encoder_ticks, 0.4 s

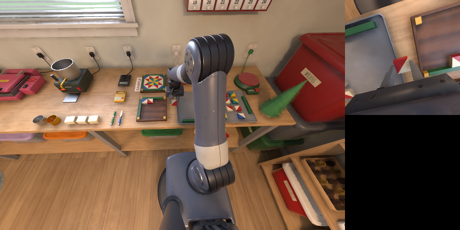R joints -14 41 86 0 52 13, 515 114 73, 1 0 -100, -2 100 0, 39. Torso joints 535. Base. Camera 11 151 687, 54 -3 -84, -5 -100 0
1887,2518,3026,2045,2644,2198,39,535,0,0,2048

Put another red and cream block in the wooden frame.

1779,2619,2839,2052,2729,2313,36,535,0,0,2048
